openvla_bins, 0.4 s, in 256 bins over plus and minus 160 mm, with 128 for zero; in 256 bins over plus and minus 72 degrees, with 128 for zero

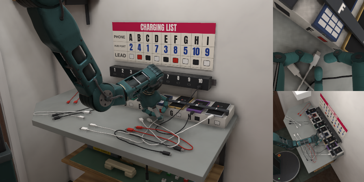R 108 110 1118, 45 71 54, 83 -11 -54, 26, tips 0 -21 137, 19 11 137, -19 11 137. Base. Camera 491, -3 -94 -33

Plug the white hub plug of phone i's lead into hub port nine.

128 133 131 127 112 123 45 128 128 128 128 128 128 128 128 128 128 128 128
